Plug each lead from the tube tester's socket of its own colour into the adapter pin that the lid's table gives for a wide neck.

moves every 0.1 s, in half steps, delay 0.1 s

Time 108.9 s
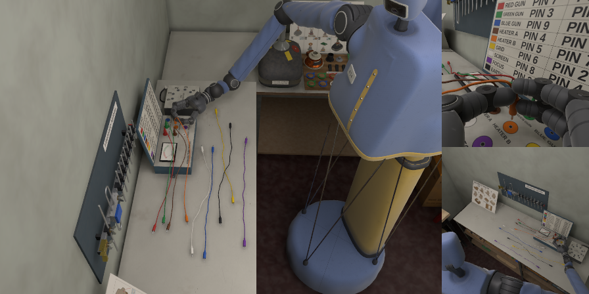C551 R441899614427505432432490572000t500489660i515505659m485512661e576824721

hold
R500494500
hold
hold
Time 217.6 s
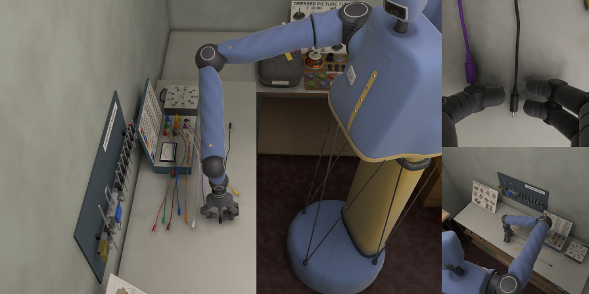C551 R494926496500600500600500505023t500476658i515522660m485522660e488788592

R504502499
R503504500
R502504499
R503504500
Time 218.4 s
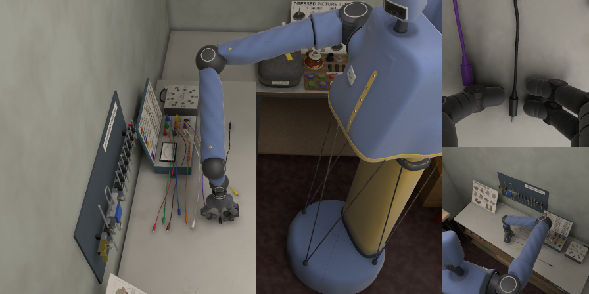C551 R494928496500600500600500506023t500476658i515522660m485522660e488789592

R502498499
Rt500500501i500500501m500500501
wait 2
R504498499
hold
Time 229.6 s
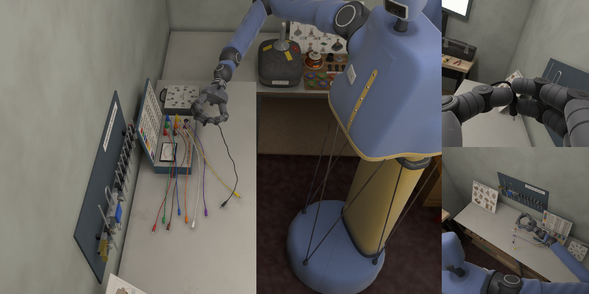C551 R482815534474500403407473525000t500486659i515504660m485512661e551806716

R475572589493518483500
R475572589491520484500
R475570589491522484500
R476570591494522485500
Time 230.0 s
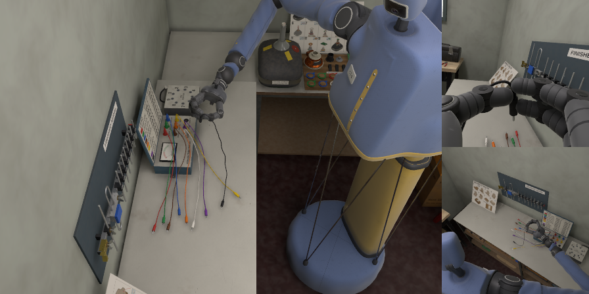C551 R476831554461498408409488539000t500486659i515504660m485512661e563803725

R474568592495520486500e533478523
R474570592495520489500e528482519
R473570590496520491500
R473570590499520491500
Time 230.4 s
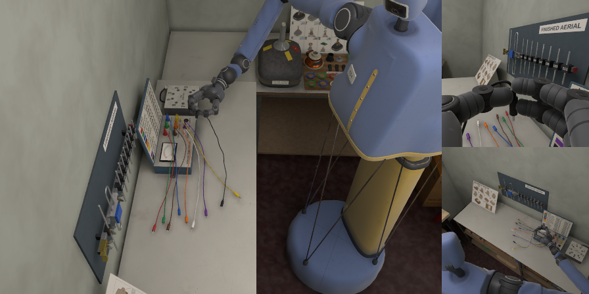C551 R469846575448499415415499552000t500486659i515504660m485512661e571799730

R472570591500520493500
R473570593501518494500
R472570591502516496500
R472572591502516496500
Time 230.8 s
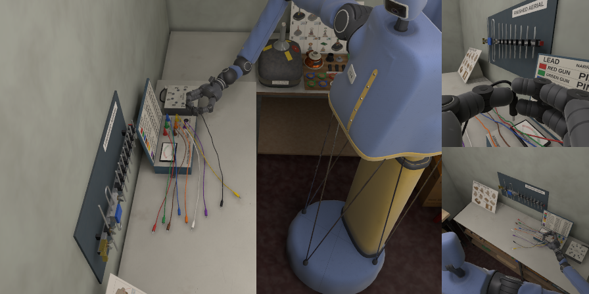C551 R463862595437502422422504563000t500486659i515504660m485512661e576798732

R472576588502514496500
R471578584503512498500e501520494
R473578573504510499500
R478578559504510499500
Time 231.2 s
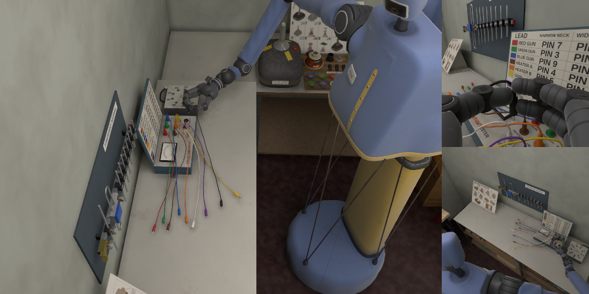C551 R456879615430504428429504570000t500486659i515504660m485512661e578801732

R486572542
R491562526
R495544511
R497528502
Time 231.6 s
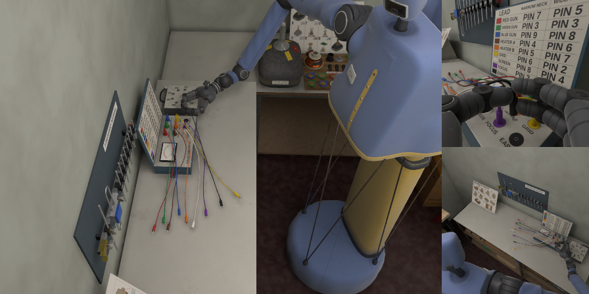C551 R452895625428506431431503572000t500486659i515504660m485512661e578809729

R499512498
hold
hold
hold
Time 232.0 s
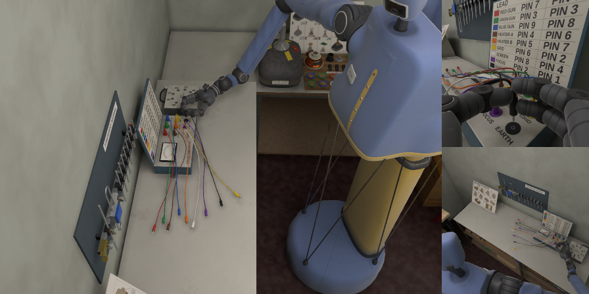C551 R452899626427506432432503573000t500486659i515504660m485512661e578812728

hold
hold
R502496499
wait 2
R503498500499500498500
R504502502
R504506502498500497500
R504508502498500497500
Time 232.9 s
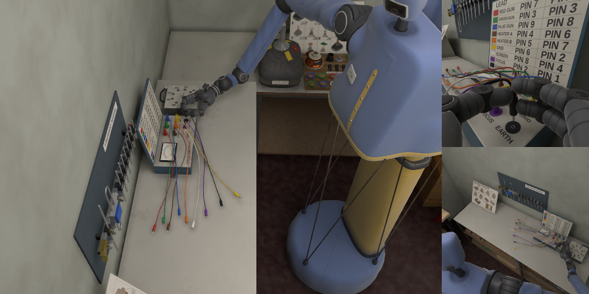C551 R452899626427506432432504573000t500486659i515504660m485512661e578812728

R504506502499500496500
R502506499499500496500
R498506494
R497506492
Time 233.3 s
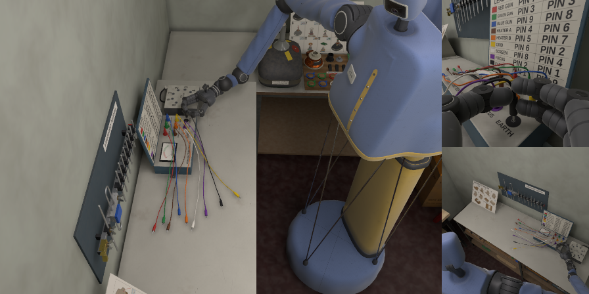C551 R452902627428508431432507573000t500486659i515504660m485512661e578813728

R498504494
R500506497
R503506500
R503504500
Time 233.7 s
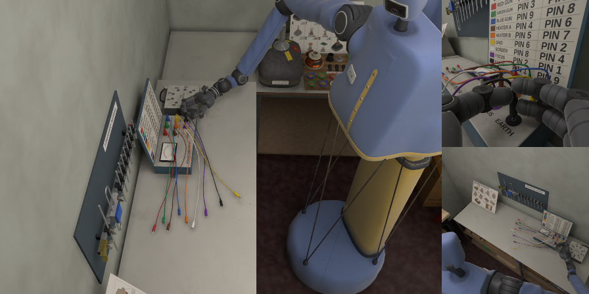C551 R451904626428508431432508573000t500486659i515504660m485512661e577815727

R503504500t500504498i500497498
R502504499t500505498i500496498m500495498
R503504500t500505497
R503506500t500506497
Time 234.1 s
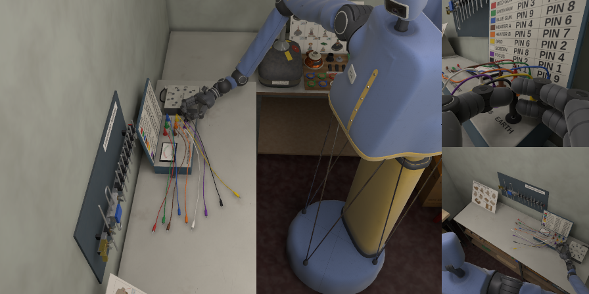C551 R451904626428507431432508573000t500486659i515504660m485512660e577816726

R503506500i500496497m500494497
R503504498t500507496i500495497
R503506498
R504508499t500508496m500493497
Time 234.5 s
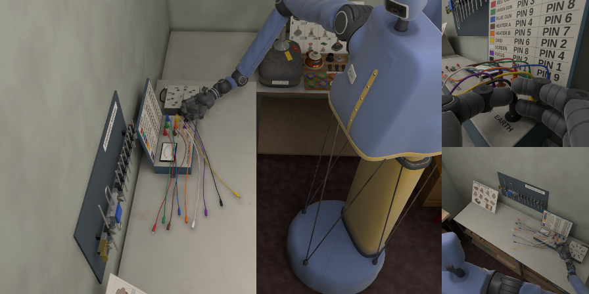C551 R451905626428508431432508573000t500486659i515504660m485511660e577816726

R503510500i500494497
R503514500t500509495m500493496
R503516498i500493496m500492496
R504520499t500510495
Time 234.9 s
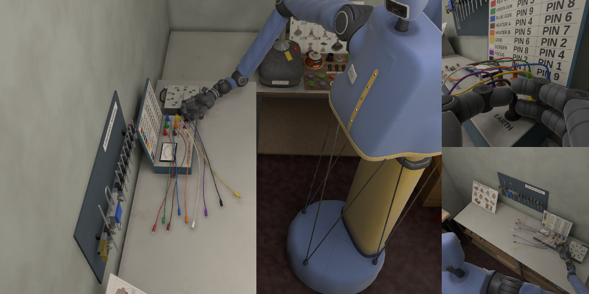C551 R451906626428507431432508573000t500486659i515503660m485511660e577817726

R504516499t500511494m500491495
R504514499i500493495e495510493
Ri500492495e495508493
Rt500512493m500490495
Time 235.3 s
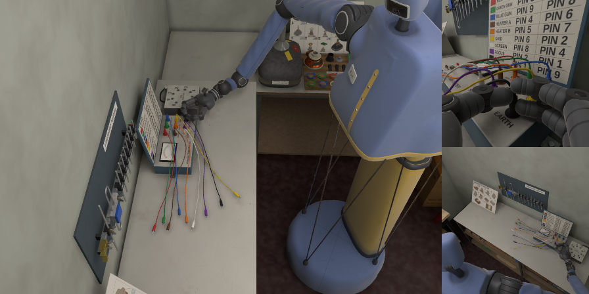C551 R451907626428507431432508573000t500486659i515503660m485511660e577818725

hold
R503510500t500510494i500495496m500492496
R503504500t500502497i500505499m500500498
R504502499t500494500i500514500m500508499
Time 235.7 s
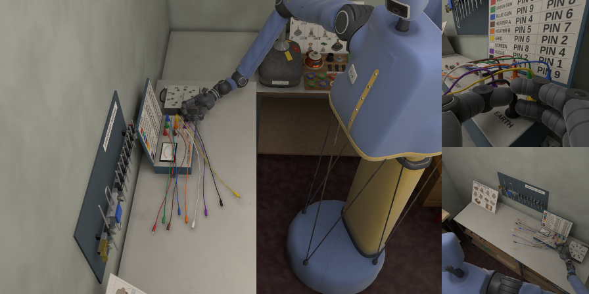C551 R451907626428508431432508573000t500485659i515503660m485511660e577817725

Rt500491501i500518501m500510500
R508498504t500491502i500516501m500511501
R518492514t500495500i500508500m500510501
R531484527t500499499i500503500m500508500
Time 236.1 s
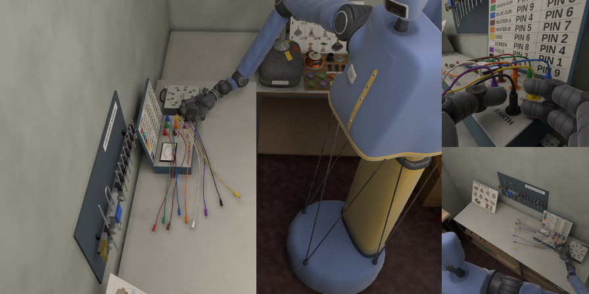C551 R452907626428508432432507573021t500477660i515520660m485520660e577817726

R543476536500500503500m500505500
R552464539499502506500m500499500
R557450536499502508500m500497500
R555436529500504510500
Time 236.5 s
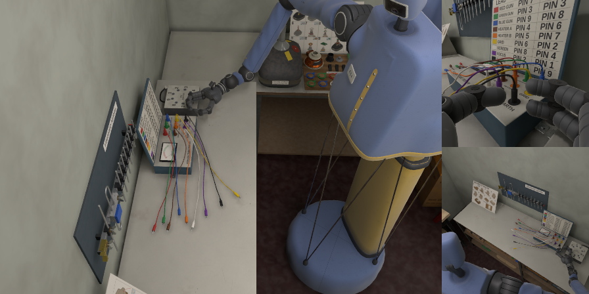C551 R461902634427507432433506574024t500477658i515522660m485525660e581809730

R551428520500504510500m500498500
R547426508500504510500
R542428497500504510500
R534436493
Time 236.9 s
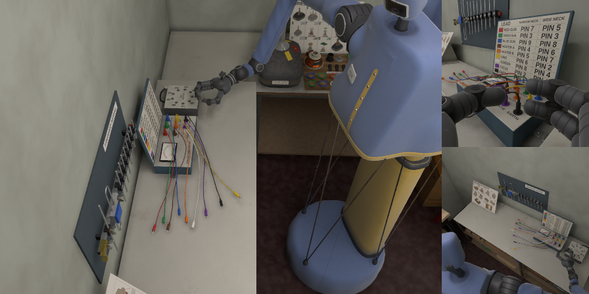C551 R471887638424503435435501576023t500477658i515522660m485522660e585796736

R527446490499500506500
R520458491
R516472491
R509484496498500501500
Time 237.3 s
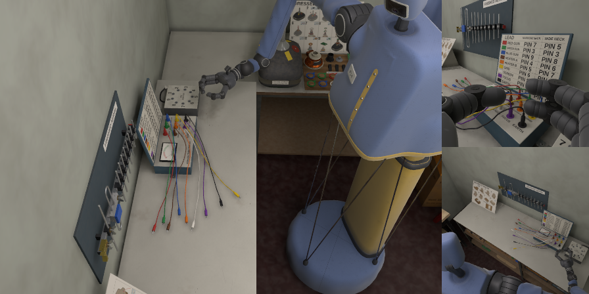C551 R476877637424501435435500576023t500477658i515522660m485522660e587787739

R505492497
hold
hold
R501498494501500502500
R499494478507498503500
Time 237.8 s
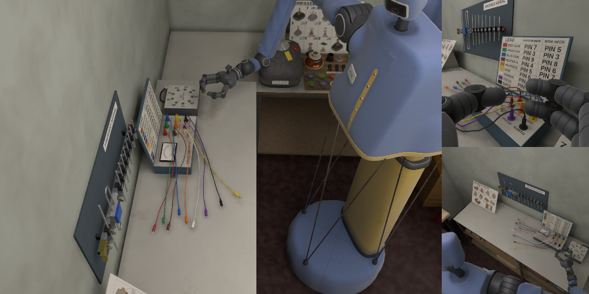C551 R477876637424500436436500576023t500477658i515522660m485522660e587786739

R495492459512496504500
R490492434522492507500
R485494410533486511500
R482496395543478516500e474506491
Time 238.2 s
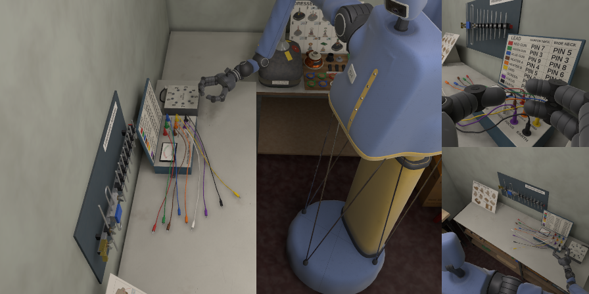C551 R475876628425504433433491574023t500477658i515522660m485522660e586787738

R481500391547472518500
R480502389549462524500
R480504396549458527500
R480506406545456529500
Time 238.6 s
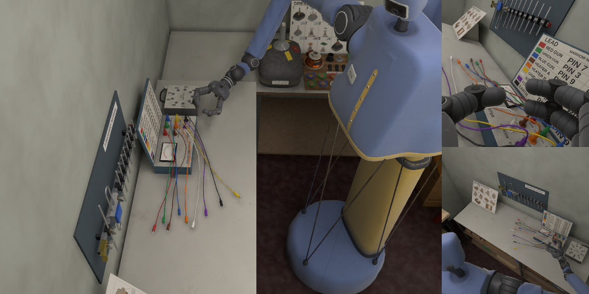C551 R471876605438516423425460552023t500477658i515522660m485522660e580791736

R484506411544452530500
R483508417540450533500
R483508421539448534500
R484508423535448536500e422524452
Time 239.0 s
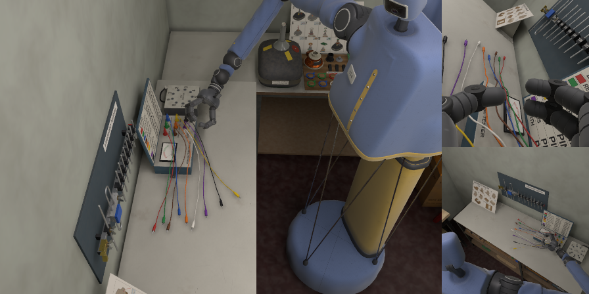C551 R467879586460529413427432510023t500477658i515522660m485522660e570799730

R484506426534446537500
R485506427532446538500
R486508429529446538500
R487508430528444539500
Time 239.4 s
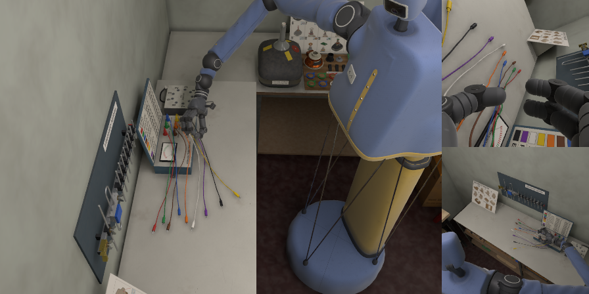C551 R464882570485543411453418468023t500477658i515522660m485522660e553804719

R487508430526444540500
R487508430526444540500
R487508430526444540500e398478408
R487508430525444539500e398470401
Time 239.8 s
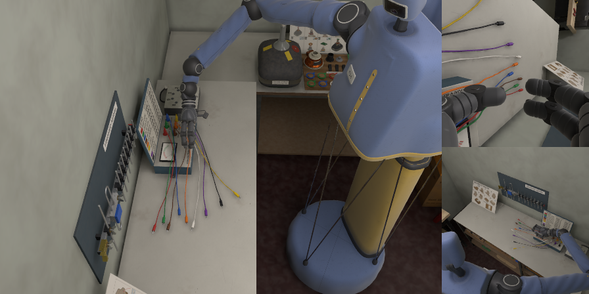C551 R462885556505557418497418442023t500477658i515522660m485522660e533805702

R489510432525444539500
R490512431525442539500
R489510429525442539500
R491512428527442538500
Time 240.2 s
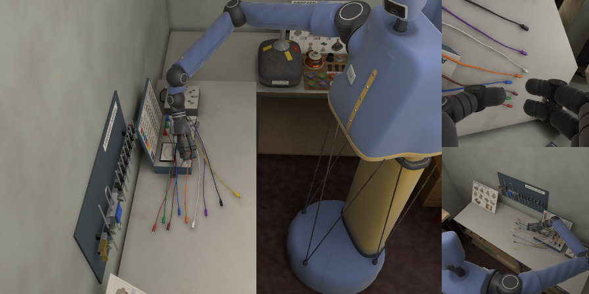C551 R459888542517573434545435439023t500477658i515522660m485522660e513799681

R492514427527442538500
R491516425528442536500e428448360
R492520423529444534500e435448350
R491522418530444532500
